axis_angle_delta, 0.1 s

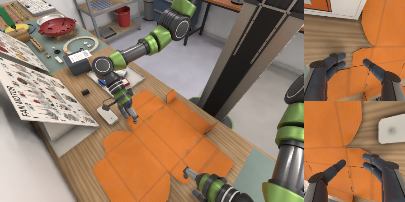R 604 -147 844, 0 30 -95, -1 -95 -30, 39, tips 0 -29 145, 12 28 147, -12 27 146. L 608 193 843, -1 -31 -95, -2 -95 31, 40, tips 0 29 145, 12 -28 147, -12 -28 147. Base. Camera 750 142 1391, -41 -43 -80, -74 68 1

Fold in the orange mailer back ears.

right position: -0.2 -0.3 0.1; rotation: 0.89 -0.45 -0.07 0.3; gripper: 3.9; thumb: 0.0 0.0 0.0; index: 0.0 0.0 0.0; middle: 0.0 0.1 0.0
left position: -0.2 -0.3 0.2; rotation: 0.75 -0.65 -0.08 0.3; gripper: 4.0; thumb: 0.0 0.0 0.0; index: 0.0 0.0 0.0; middle: 0.0 0.0 0.0
base: -0.1 -0.1 0.0
